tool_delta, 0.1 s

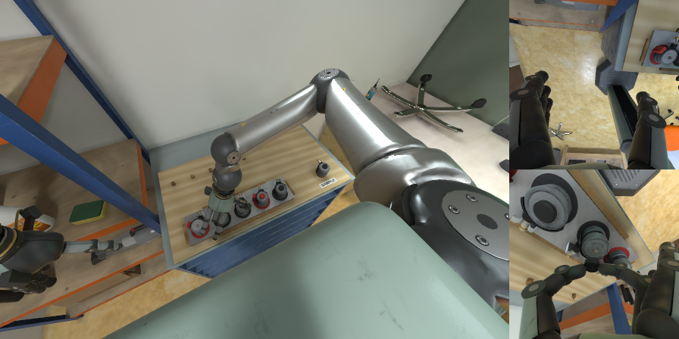R -128 594 243, -25 97 0, -23 -6 -97, 16, tips 0 -20 129, 23 94 136, 0 13 130, -23 91 138. L -408 446 56, 0 100 0, 90 0 43, 126, tips 0 76 145, 23 -74 147, 0 -74 147, -23 -74 147. Base. Camera 1551, 0 81 58, 100 0 0

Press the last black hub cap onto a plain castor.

R501506505499500500485t500502499i500498501m500497499r500499500 L500501500500500500500
